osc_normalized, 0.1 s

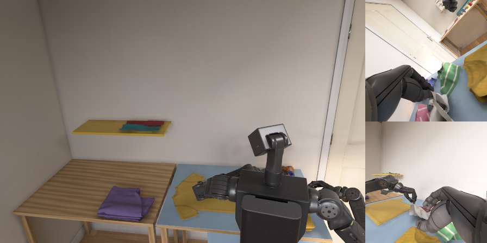R 420 -200 1019, 0 80 -60, 83 34 45, 33, tips 13 16 104, 17 62 105, 3 62 105, -11 62 103, -23 64 92. L 551 17 952, 38 -19 -91, -59 70 -39, 0, tips 12 -33 105, 20 -40 105, 4 -38 106, -10 -38 102, -23 -40 92. Base. Camera -916 7 1906, 87 33 -36, 34 -94 -5

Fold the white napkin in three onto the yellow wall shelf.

[0.000, 0.000, 0.000, 0.000, 0.000, 0.000, 0.17, 0.000, 0.000, 0.000, 0.000, 0.000, 0.000, 0.000, 0.000, 0.000, 0.000, 0.000, 0.000, 0.000, 0.000, 0.000, -0.039, 0.012, 0.055, -0.057, -0.022, 0.035, 1.00, 0.000, 0.000, 0.000, 0.000, 0.000, 0.000, 0.000, 0.000, 0.000, 0.000, 0.000, 0.000, 0.000, 0.000, 0.000, 0.000, 0.000, 0.000]
